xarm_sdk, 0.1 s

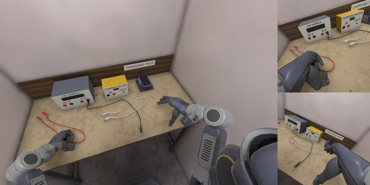R 382 -206 159, 16 34 -93, 96 17 23, 96, tips 15 -12 123, 21 106 124, 4 106 125, -13 107 122, -28 104 102. L 385 266 30, 7 -37 -93, -98 -19 0, 11, tips 18 -28 106, 18 -66 108, 6 -43 74, -10 -40 66, -21 -39 60. Base. Camera 108 -16 672, 64 -14 -76, -21 -98 0
right.set_servo_cartesian([381.6, -205.9, 159.0, 166.2, -17.7, 104.4])
right.set_gripper_position(850)
right.move_thumb(14.9, -12.0, 123.1)
right.move_index(21.1, 105.6, 124.2)
right.move_middle(3.9, 106.3, 125.3)
right.move_ring(-12.5, 106.7, 121.6)
right.move_little(-28.1, 104.4, 102.2)
left.set_servo_cartesian([385.5, 265.7, 29.5, 179.9, -22.2, -79.2])
left.set_gripper_position(98)
left.move_thumb(17.6, -28.4, 106.1)
left.move_index(17.7, -65.7, 107.8)
left.move_middle(6.5, -43.2, 74.1)
left.move_ring(-10.0, -40.4, 65.8)
left.move_little(-21.0, -38.8, 59.7)
base.move(0.0, 0.0, 0.0)

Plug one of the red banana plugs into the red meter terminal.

left.set_servo_cartesian([387.3, 254.9, 10.0, 179.9, -22.2, -79.2])
left.set_gripper_position(90)
left.move_thumb(17.5, -30.3, 106.1)
left.move_index(17.8, -63.6, 107.7)
left.move_middle(6.5, -43.5, 73.7)
left.move_ring(-10.0, -40.5, 65.9)
left.move_little(-20.7, -38.7, 59.7)
base.move(0.1, 0.0, 0.0)
